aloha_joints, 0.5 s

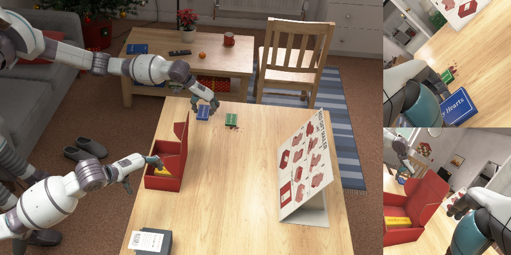R joints 48 45 -10 112 75 -60 -21, 727 -248 992, 30 30 -91, 63 65 42, 112, tips 21 -9 153, 29 121 156, 6 125 154. L joints 65 38 -30 83 31 -68 15, 883 384 829, 4 14 -99, -100 4 -3, 53, tips 21 -16 153, 30 -90 154, 6 -90 155. Torso joints 450. Base. Camera 1028 -1320 2161, -9 76 -64, 99 13 2
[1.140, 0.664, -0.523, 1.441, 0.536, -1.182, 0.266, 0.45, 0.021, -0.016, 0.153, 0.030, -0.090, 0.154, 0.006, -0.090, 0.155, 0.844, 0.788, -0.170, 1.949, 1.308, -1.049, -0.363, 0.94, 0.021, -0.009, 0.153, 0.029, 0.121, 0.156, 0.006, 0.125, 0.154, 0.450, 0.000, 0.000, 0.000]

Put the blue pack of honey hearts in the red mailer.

[1.060, 0.774, -0.537, 1.748, 0.757, -1.232, 0.104, 0.32, 0.022, -0.027, 0.152, 0.030, -0.084, 0.153, 0.006, -0.085, 0.154, 0.841, 0.788, -0.170, 1.949, 1.308, -1.048, -0.363, 0.62, 0.021, 0.012, 0.153, 0.030, 0.104, 0.154, 0.006, 0.104, 0.154, 0.451, 0.000, 0.000, 0.000]
